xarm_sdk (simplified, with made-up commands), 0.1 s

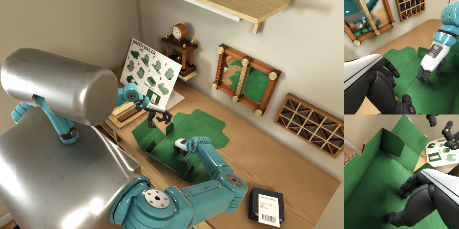R 448 -16 17, 0 -1 -100, 26 96 0, 45, tips 16 13 124, 21 72 124, 4 74 125. L 448 113 140, -24 -36 -90, -91 42 7, 29, tips 16 -17 107, 16 -78 107, 6 -43 74. Base. Camera -79 -398 1000, 53 44 -73, 64 -77 0
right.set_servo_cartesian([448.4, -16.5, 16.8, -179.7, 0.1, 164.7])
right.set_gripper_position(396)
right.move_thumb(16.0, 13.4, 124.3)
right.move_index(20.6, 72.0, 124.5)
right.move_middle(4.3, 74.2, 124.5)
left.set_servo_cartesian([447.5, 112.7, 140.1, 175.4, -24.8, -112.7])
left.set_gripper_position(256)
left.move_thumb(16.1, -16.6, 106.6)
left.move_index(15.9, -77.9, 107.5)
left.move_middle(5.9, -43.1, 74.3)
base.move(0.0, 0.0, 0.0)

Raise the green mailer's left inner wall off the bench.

right.set_servo_cartesian([445.5, -19.1, 1.8, -180.1, 0.1, 164.9])
right.set_gripper_position(265)
right.move_thumb(15.0, 21.3, 124.2)
right.move_index(20.6, 72.1, 125.5)
right.move_middle(4.3, 74.3, 124.6)
left.set_servo_cartesian([459.0, 113.5, 139.5, 172.1, -27.7, -103.2])
left.set_gripper_position(257)
left.move_thumb(16.1, -15.6, 106.7)
left.move_index(15.8, -77.9, 107.4)
left.move_middle(5.9, -43.0, 74.3)
